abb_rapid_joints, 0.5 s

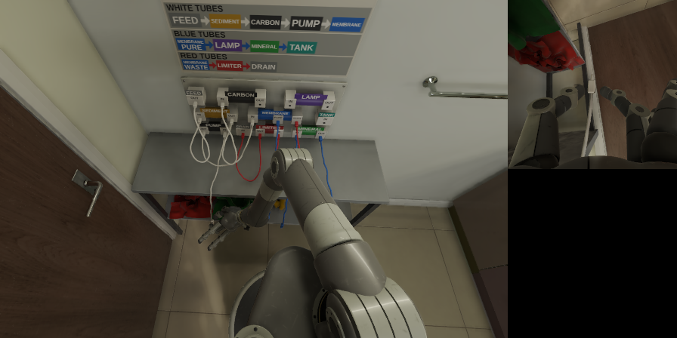R joints -34 102 13 81 106 44 80, 284 499 618, -17 73 -67, -98 -7 17, 27, tips 0 -26 176, 30 125 157, 0 24 178, -30 122 159. Torso joints 919. Base. Head 22 60. Camera 2 183 1772, 47 19 -86, 37 -93 0
MoveAbsJ [-34.0,102.0,13.0,81.2,105.7,44.0,80.2], vmax, fine, tool0;
g_MoveTo 26.6;
Set_thumb [0.0,-26.0,176.3];
Set_index [30.3,125.0,156.8];
Set_middle [0.0,23.9,178.5];
Set_ring [-30.3,122.4,159.1];
Set_torso [919.4];
Set_base [0.0,0.0,0.0];
Set_head [21.9,59.8];

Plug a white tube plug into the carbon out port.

MoveAbsJ [-34.4,102.1,13.3,80.5,105.6,43.4,81.2], vmax, fine, tool0;
g_MoveTo 12.7;
Set_thumb [0.0,-18.3,176.3];
Set_middle [0.0,16.0,178.5];
Set_ring [-30.3,124.9,156.7];
Set_base [-0.1,0.0,0.0];
